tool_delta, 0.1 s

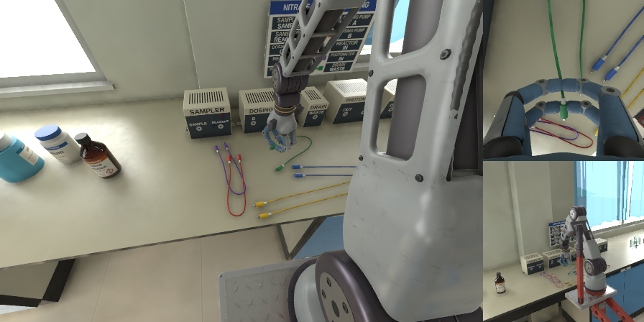R 134 465 481, 4 100 1, 62 -1 -79, 0, tips 19 -6 130, 18 4 129, -18 11 128, -18 -12 128. Base. Head -9 49. Camera 538, 0 75 66, 100 0 0

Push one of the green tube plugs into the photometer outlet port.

R507502495501500491500t500523479i500468467m500468472r500533473 B500500500
